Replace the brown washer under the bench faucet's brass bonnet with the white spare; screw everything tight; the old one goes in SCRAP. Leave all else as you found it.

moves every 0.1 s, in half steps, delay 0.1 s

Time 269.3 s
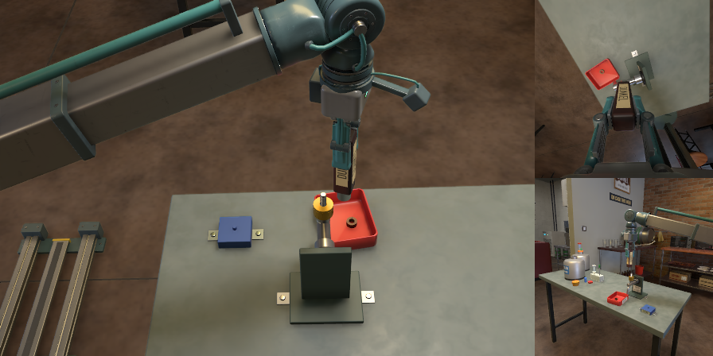C546 R514660417501600500472500404027e489609412

R475520513501460502500
R490522506
hold
hold
R500500500
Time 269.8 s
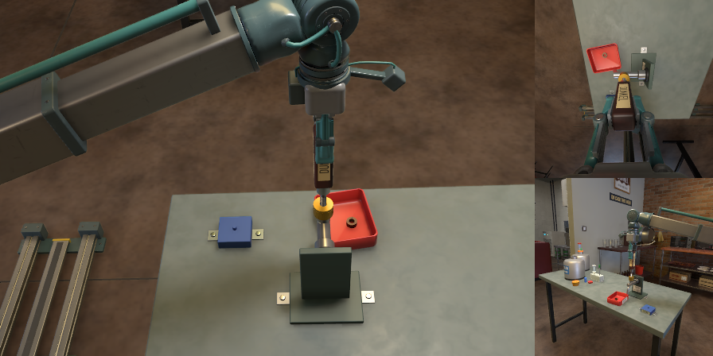C546 R508663421500600501500501400027e484611415

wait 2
R500508500
R500516500
R500524500
R500526500
R500524500
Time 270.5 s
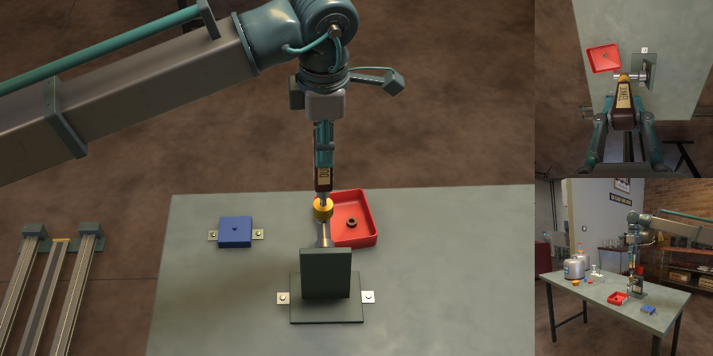C546 R508665421500600501501501400027e484613415

R500520500
R500514500
R500506500
R502506499500500500500
hold
hold
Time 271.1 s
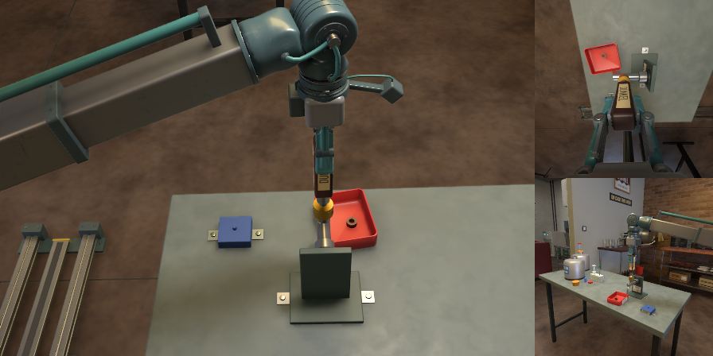C546 R508668421500600500501500400027e484616415

R500504500500518500500
R500504500500542500500
R500504500500578500500
R500504500500608500500
R502504499500628500500
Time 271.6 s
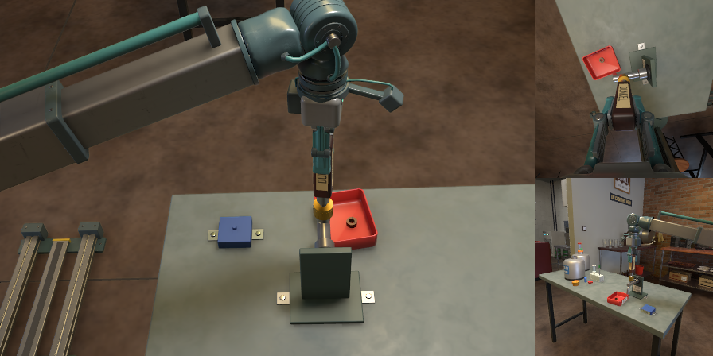C546 R508668421500600500474500403027e484616415

R500504500500636500500
R500504500500640500500
R499504498500640500500
R499504498500640500500
R499504498500640500500
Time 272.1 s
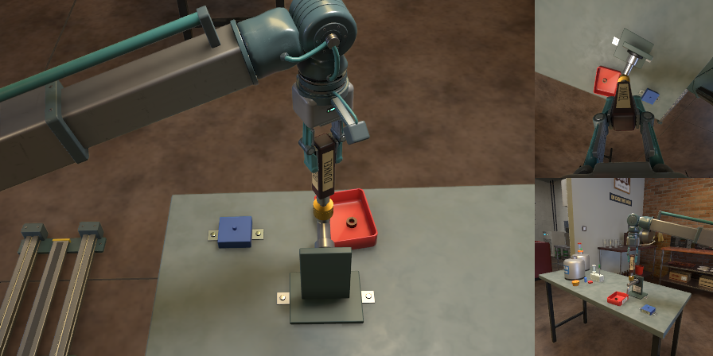C546 R508668421500600500406500465027e484616415

R500504500500642500500
R500504500500642500500
R500504500500642500500
R500504500500642500500
R500504500500640500500
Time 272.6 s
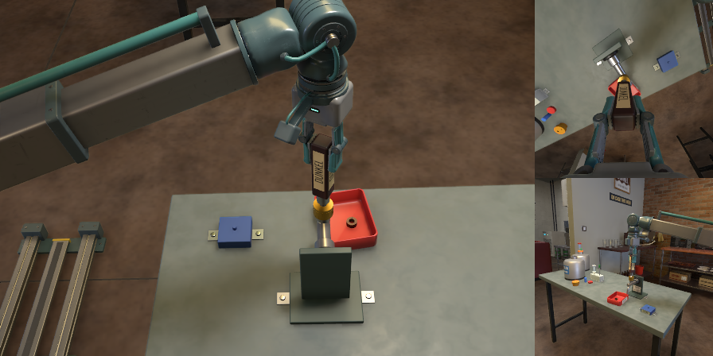C546 R507668421500600500419500559027e484616415

R500504500500640500500
R500504500500640500500
R500504500500642500500
R500504500500642500500
R500504500500642500500
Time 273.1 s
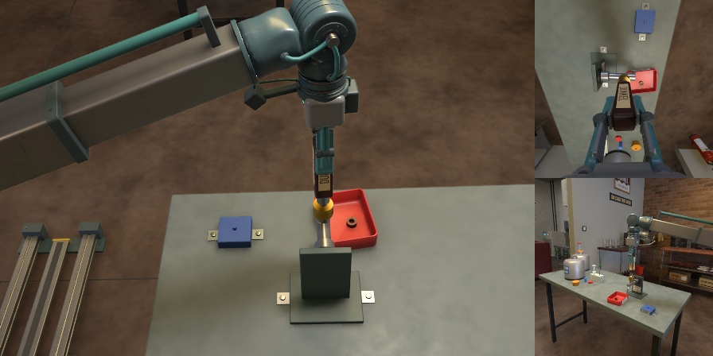C546 R507668421500600500504500600027e484616415

R500504500500642500500
R500504500500642500500
R501504502500640500500
R501504502500640500500
R501504502500640500500
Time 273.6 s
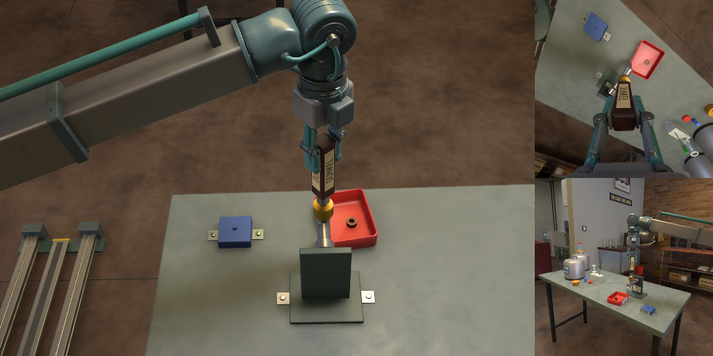C546 R507668421500600500586500552027e484616415

R500504500500642500500
R500504500500642500500
R500504500500642500500
R502504499500640500500
R502504499500636500500
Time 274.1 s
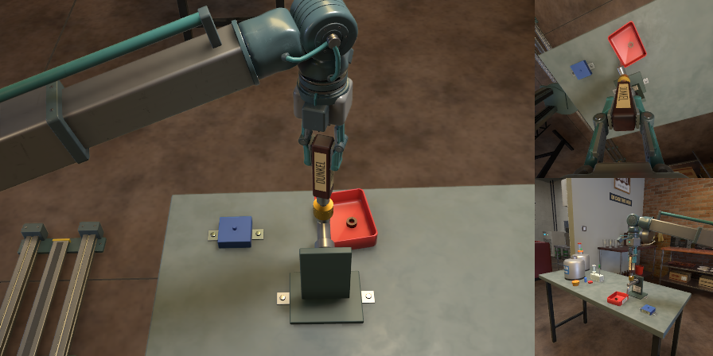C546 R508668421500600500590500457027e484616415

R502504499500612500500
R500502500500584500500
R500502500500550500500
hold
hold
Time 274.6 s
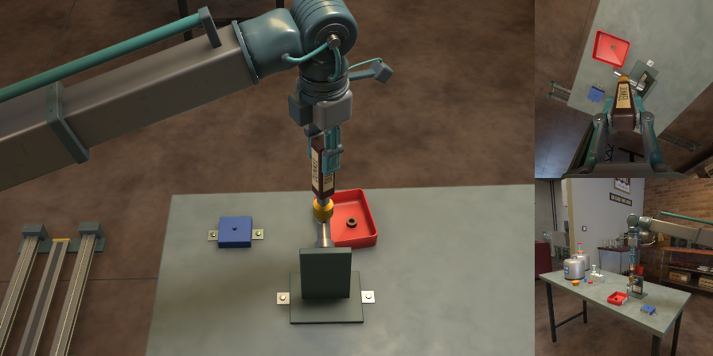C546 R508668421500600500547500412027e484616415

hold
hold
hold
R500504500500500500518
hold
hold
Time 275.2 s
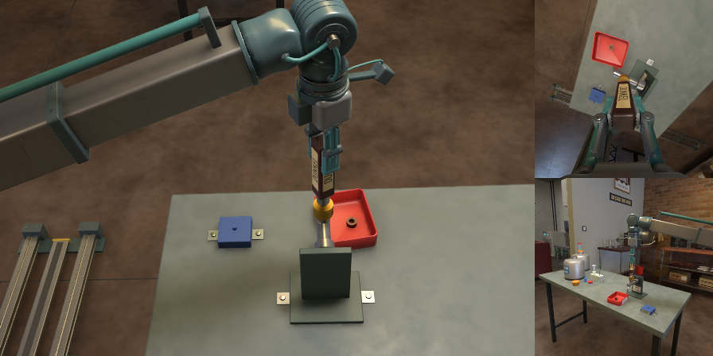C546 R508668421500600500545500411027e484616415

hold
R500498500
hold
R500500500500478500500
R500500500500438500500
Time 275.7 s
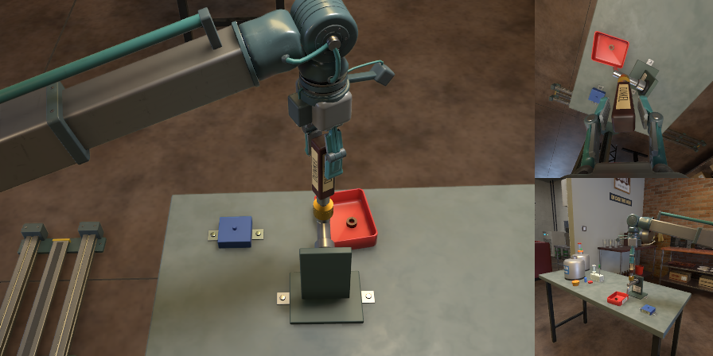C546 R508669421500600500545500411045e484617415

R500500500500402500500
R500498500500380500500
R500498500500370500500
R500498500500368500500
R500500500500366500500
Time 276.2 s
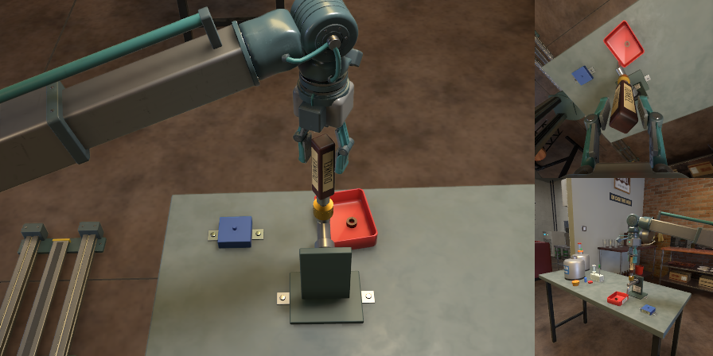C546 R508668421500600500593500463045e484617415

R500500500500366500500
R500500500500366500500
R500500500500366500500
R500500500500366500500
R500500500500366500500
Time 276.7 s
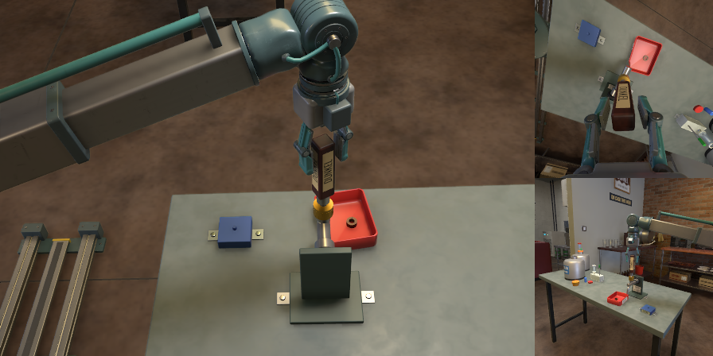C546 R508668421500600500585500553045e484617415

R500500500500366500500
R500500500500366500500
R500500500500366500500
R500500500500366500500
R500500500500382500500
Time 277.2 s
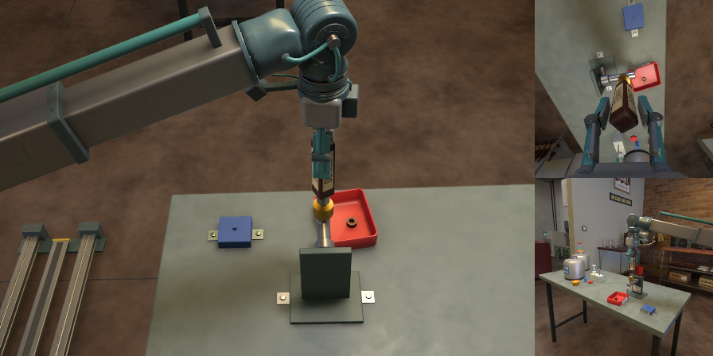C546 R508668421500600500506500600045e484617415

R500500500500410500500
R500500500500442500500
R500500500500470500500
hold
R500500500500496500500
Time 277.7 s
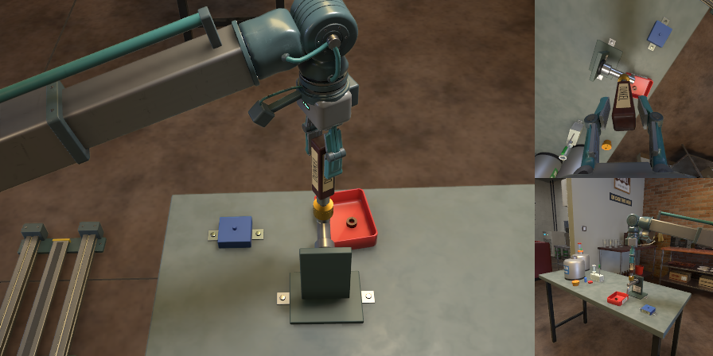C546 R508668421500600500457500590045e484617415

R500500500500498500460
R500500500500500500460
R500500500500500500460
R500500500500500500464
hold
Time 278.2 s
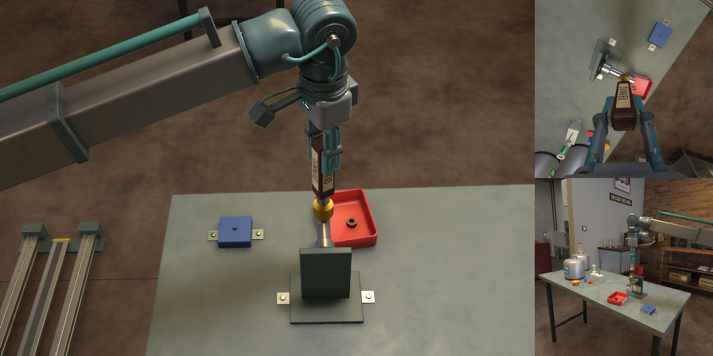C546 R508668421500600500455500590027e484617415

hold
R500500500500510500500
R500500500500530500500
R500500500500560500500
R500500500500594500500
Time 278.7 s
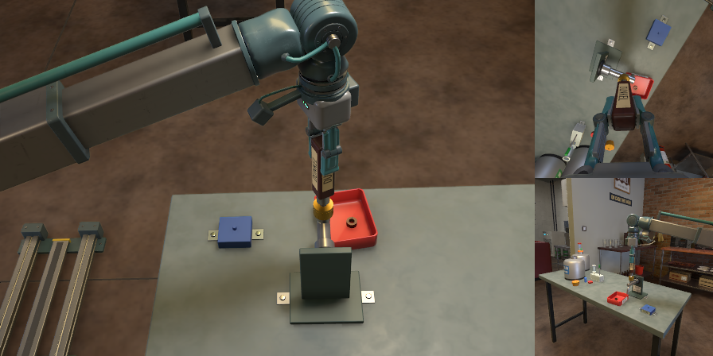C546 R508668421500600500464500593027e484617415

R500500500500620500500
R500500500500634500500
R500500500500640500500
R500500500500642500500
R500500500500644500500
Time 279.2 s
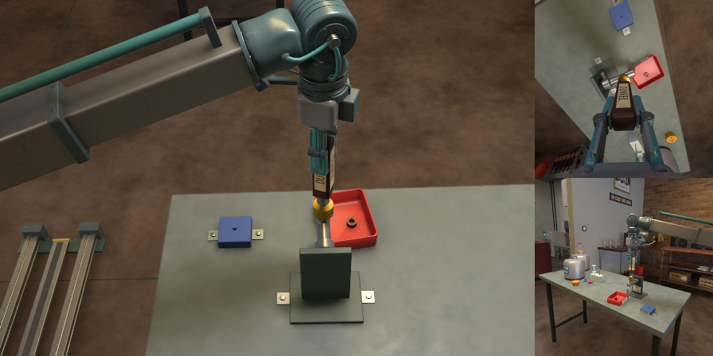C546 R508668421500600500547500588027e484617415

R500500500500644500500
R500500500500644500500
R500500500500642500500
R500500500500642500500
R500500500500644500500
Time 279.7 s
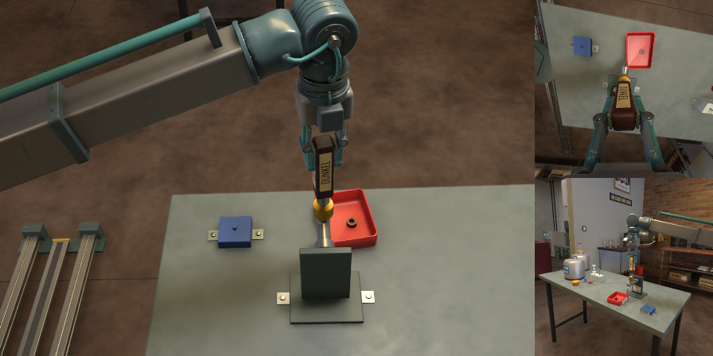C546 R508668421500600500600500507027e484617415

R500500500499644498500
R500500500499644498500
R500500500500628500500
R500500500500600500500
R500500500500564500500
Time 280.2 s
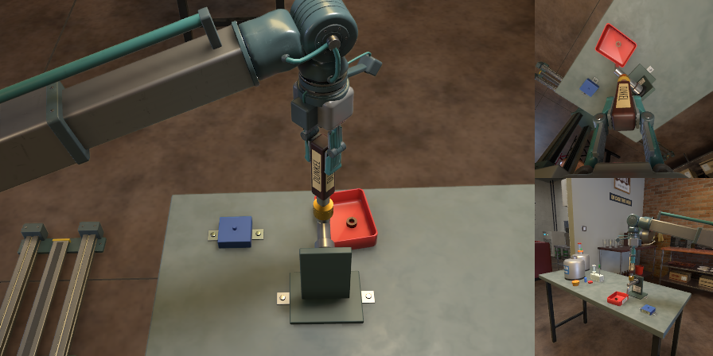C546 R507668421500600500562500422027e484617415

R500500500500534500500
R500500500500514500518
hold
hold
hold
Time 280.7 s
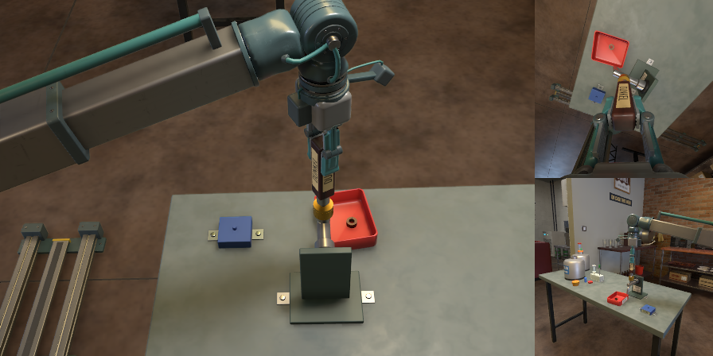C546 R507669421500600500545500411029e484617415

hold
hold
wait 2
R500500500500458500500
R500500500500416500500
R500500500500384500500
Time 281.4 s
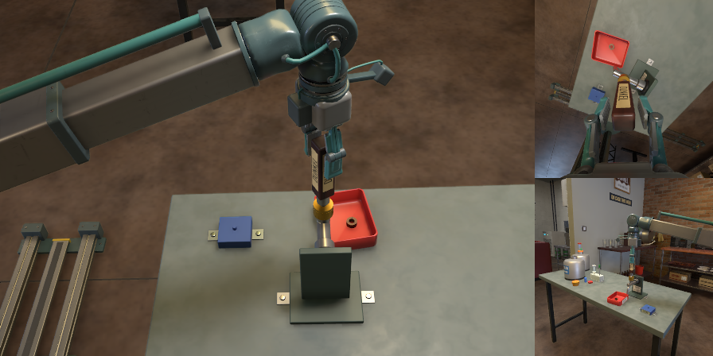C546 R507669421500600500549500413045e484617415

R500500500500372500500
R500500500500370500500
R500500500500368500500
R500500500500366500500
R500500500500366500500
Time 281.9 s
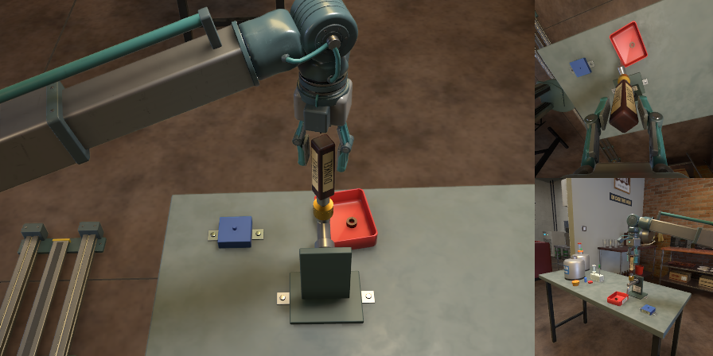C546 R507669421500600500598500480045e484617415

R500500500500366500500
R500500500500366500500
R500500500500366500500
R500500500500366500500
R500500500500366500500
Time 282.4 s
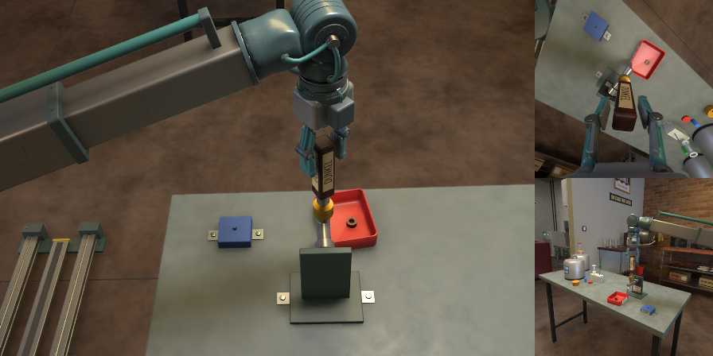C546 R507669421500600500573500568045e484617415

R500500500500366500500
R500500500500366500500
R500500500500372500500
R500500500500396500500
R500500500500424500500
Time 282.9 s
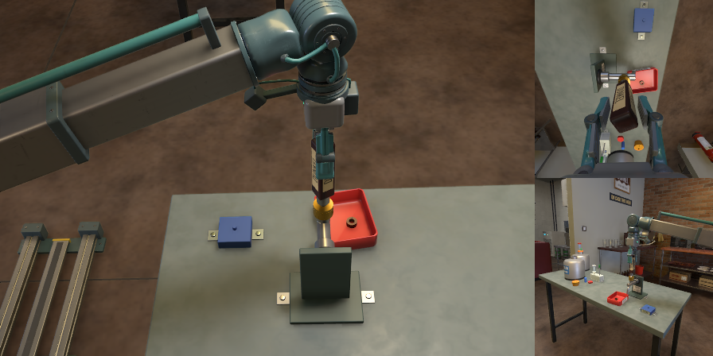C546 R507669421500600500488500599045e484617415

R500500500500456500500
hold
hold
R500500500500498500460
R500500500500500500460
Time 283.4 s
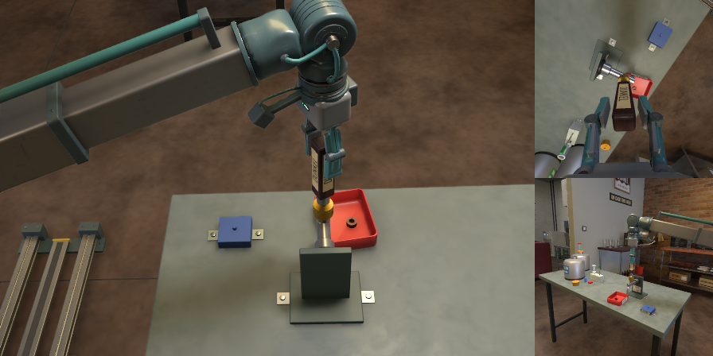C546 R507669421500600500456500590045e484617415

R500500500500500500460
R500500500500500500460
hold
hold
R500500500500504500500
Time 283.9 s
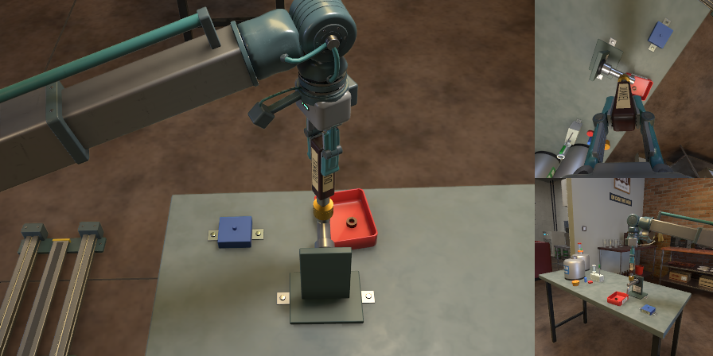C546 R507669421500600500455500589027e484617415

R500500500500520500500
R500500500500542500500
R500500500500578500500
R500500500500608500500
R500500500500630500500
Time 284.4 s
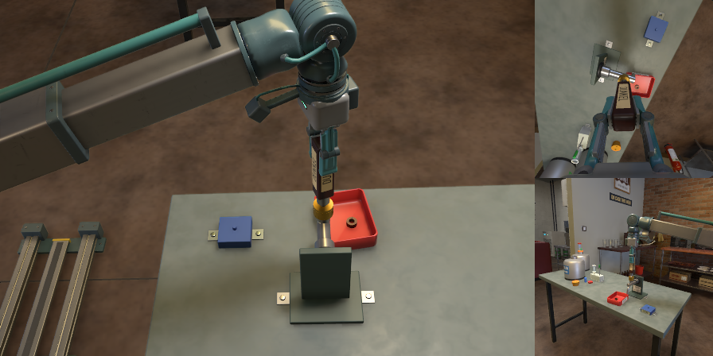C546 R507669421500600500475500597027e484617415

R500500500500638500500
R500500500500642500500
R500500500500642500500
R500500500500642500500
R500500500500642500500
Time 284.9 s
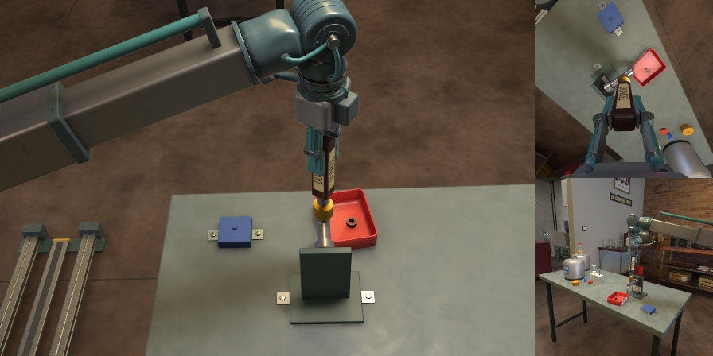C546 R507669421500600500564500577027e484617415

R500500500500644500500
R500500500500644500500
R500500500500644500500
R500500500500644500500
R500500500500644500500
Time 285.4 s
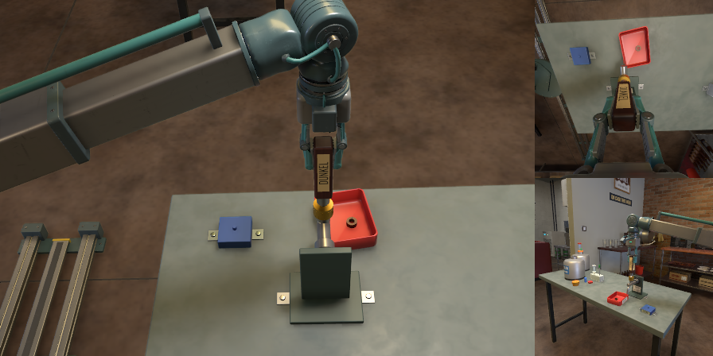C546 R508669421500600500599500487027e484617415

R500500500500638500500
R500500500500614500500
R500500500500582500500
R500500500500548500500
R500500500500524500518
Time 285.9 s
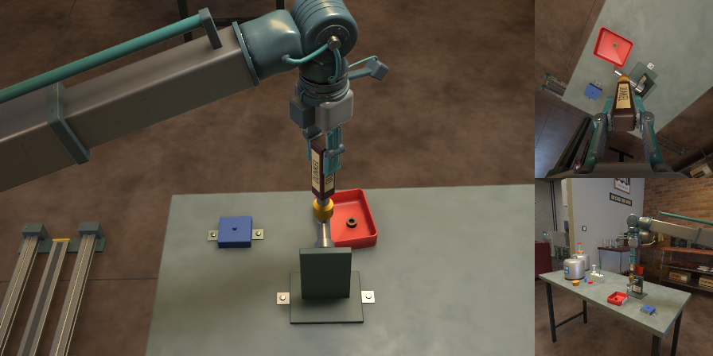C546 R508669421500600500553500415027e484617415

hold
hold
hold
hold
hold
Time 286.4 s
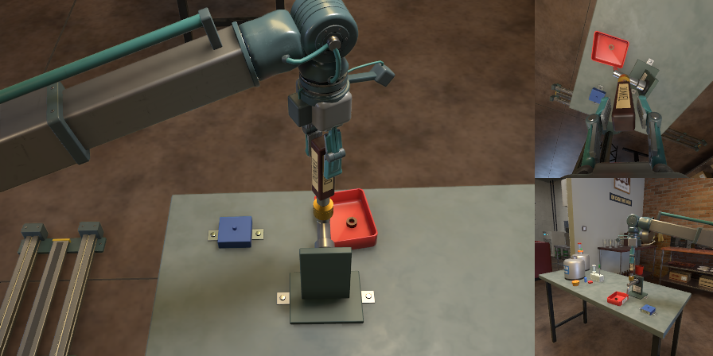C546 R508669421500600500544500410045e484617415

hold
hold
R500500500500458500500
R500500500500414500500
R500500500500382500500
R500500500500370500500
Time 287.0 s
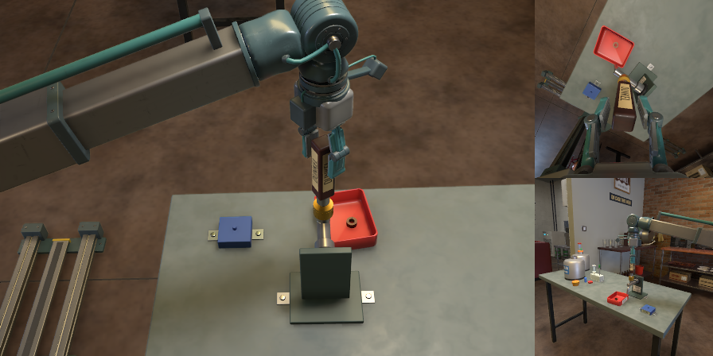C546 R508669421500600500567500426045e484617415

R500500500500366500500
R500500500500364500500
R500500500500364500500
R500500500500366500500
R500500500500366500500
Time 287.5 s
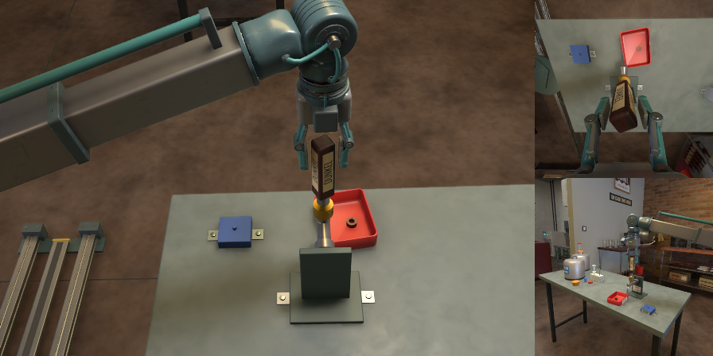C546 R508669421500600500599500511045e484617415

R500500500500364500500
R500500500500364500500
R500500500500364500500
R500500500500364500500
R500500500500364500500
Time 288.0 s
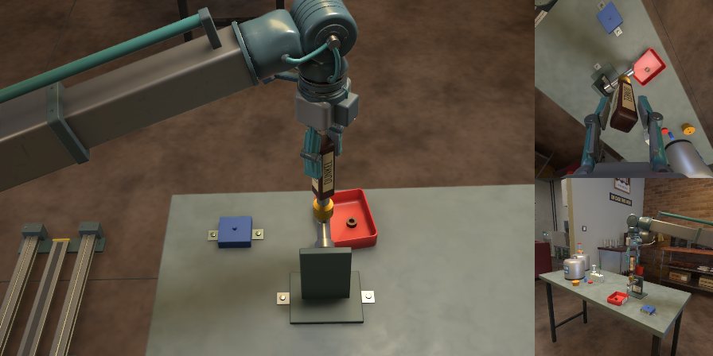C546 R508669421500600500549500587045e484617415

R500500500500364500500
R500500500500366500500
R500500500500366500500
R500500500500364500500
R500500500500364500500
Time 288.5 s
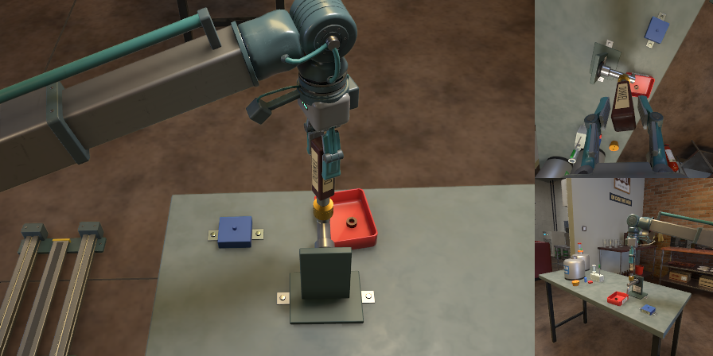C546 R508669421500600500457500590045e484617415

R500500500500364500500
R500500500500364500500
R500500500500364500500
R500500500500364500500
R500500500500370500500
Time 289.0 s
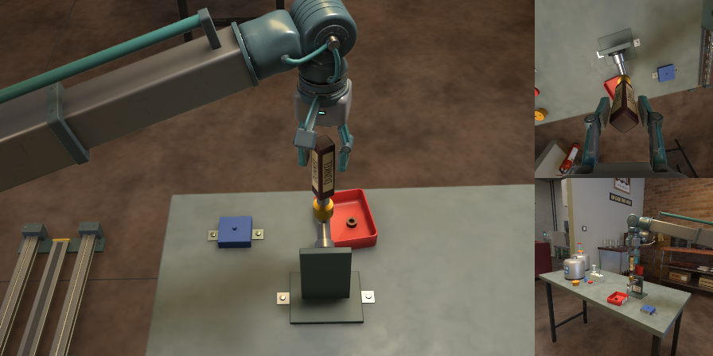C546 R508669421500600500401500517045e484617415

R500500500500394500500
R500500500500424500500
R500500500500456500500
hold
hold
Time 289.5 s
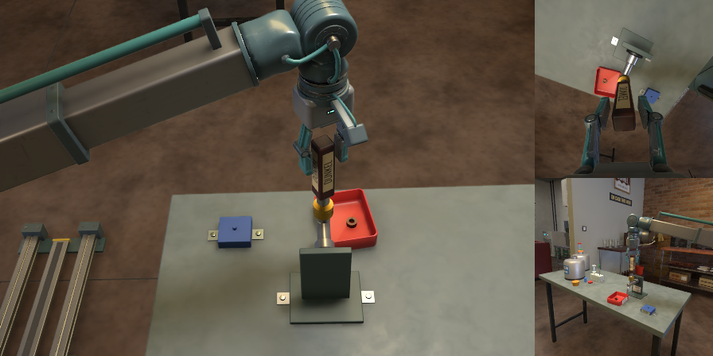C546 R508669421500600500410500457045e484617415

R500500500500498500460
R500500500500500500460
R500500500500500500460
R500500500500500500463
hold
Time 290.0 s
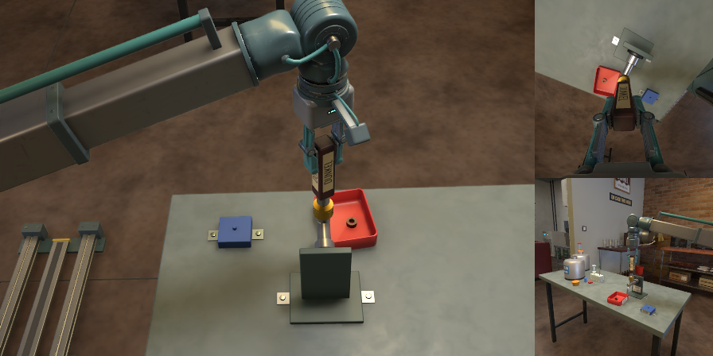C546 R508669421500600500411500455027e484617415

hold
R500500500500504500500
R500500500500520500500
R500500500500542500500
R500500500500576500500
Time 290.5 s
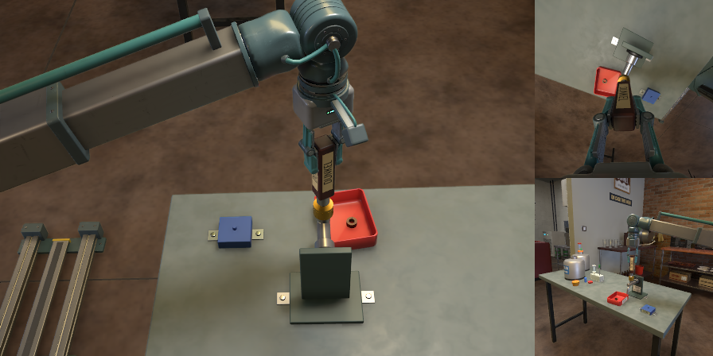C546 R508669421500600500408500461027e484617415

R500500500500606500500
R500500500500626500500
R500500500500636500500
R500500500500640500500
R500500500500640500500
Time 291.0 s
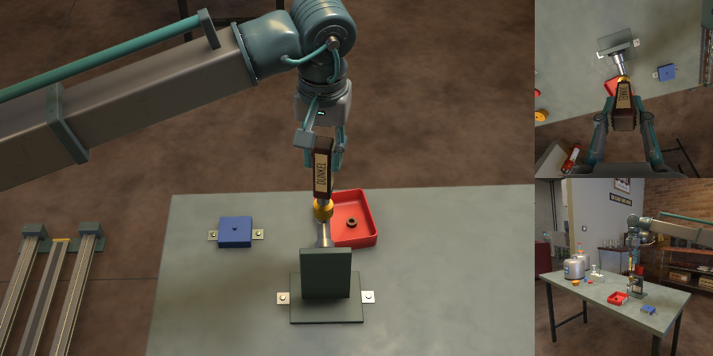C546 R508669421500600500407500537027e484617415

R500500500500640500500
R500500500500640500500
R500500500500640500500
R500500500500640500500
R500500500500642500500
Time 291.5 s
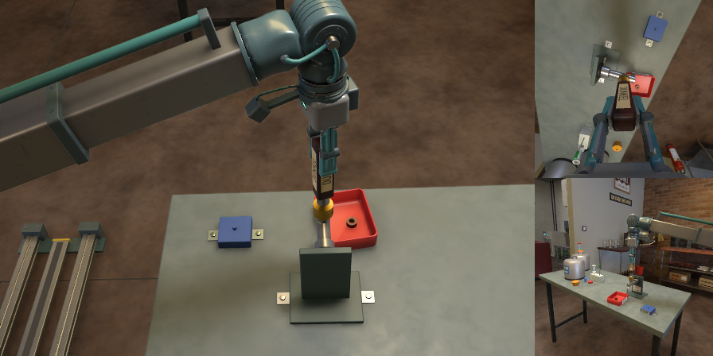C546 R507669421500600500479500598027e484617415

R500500500500638500500
R500500500500624500500
R500500500500606500500
R500500500500592500500
R500500500500580500500
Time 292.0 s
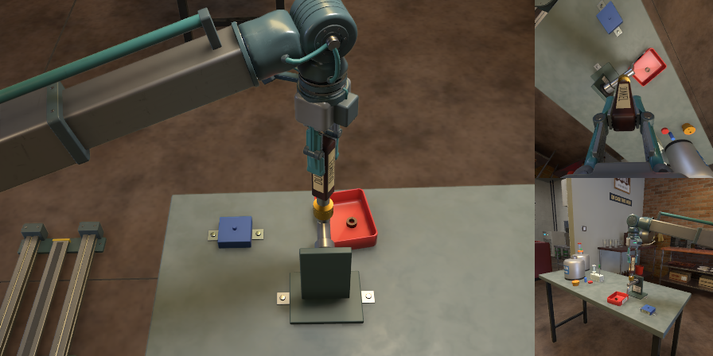C546 R507669421500600500562500578027e484617415

R500500500500570500500
R500500500500558500500
R500500500500538500500
hold
hold
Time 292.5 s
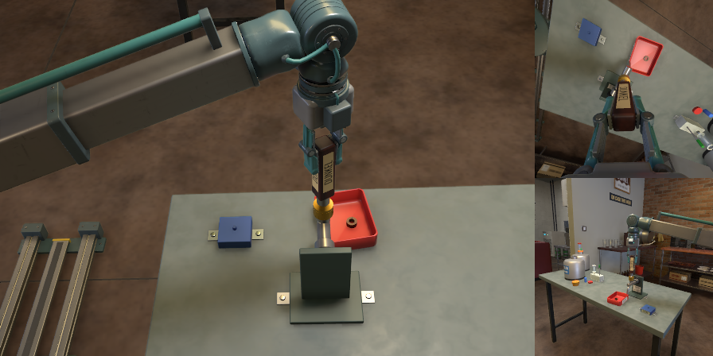C546 R508669421500600500589500546027e484617415

hold
hold
R500500500500508500500
R500500500500518500500
R500500500500532500500
R500500500500542500500
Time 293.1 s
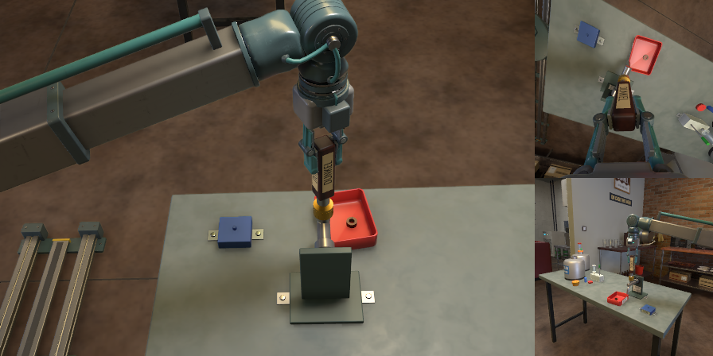C546 R508669421500600500591500541027e484617415

R500500500500536500500
hold
hold
hold
hold
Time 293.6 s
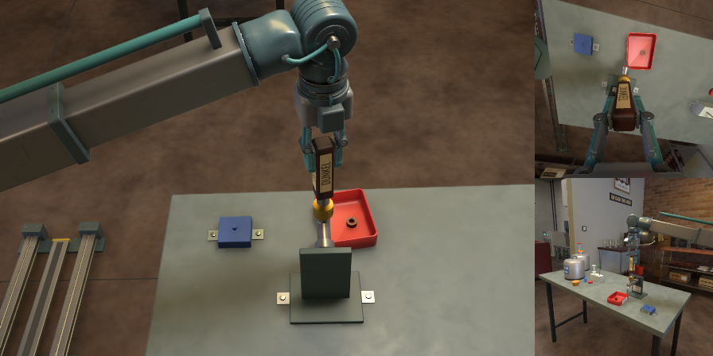C546 R508669421500600500598500522027e484617415

hold
R500500500500516500500
R500500500500532500500
R500500500500548500500
R500500500500552500500
R500500500500540500500
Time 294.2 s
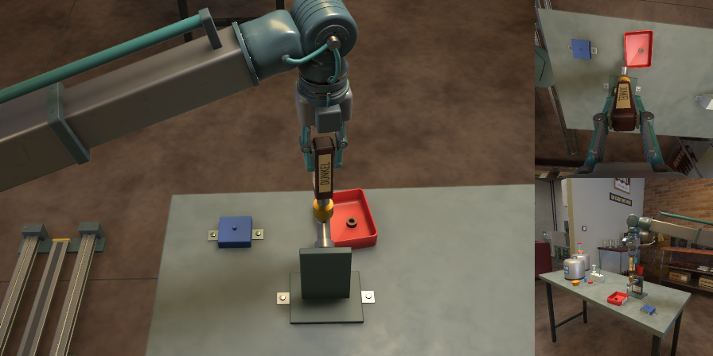C546 R508669421500600500600500508027e484617415

hold
hold
hold
hold
hold
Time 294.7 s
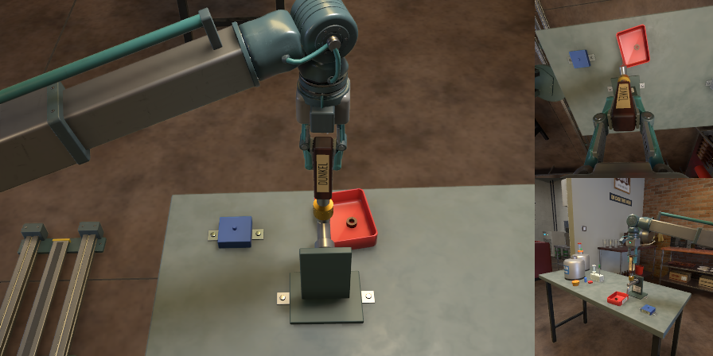C546 R508669421500600500600500490027e484617415

R500500500500504500500
R500500500500512500500
R500500500500528500500
R500500500500540500500
R500500500500534500500
hold
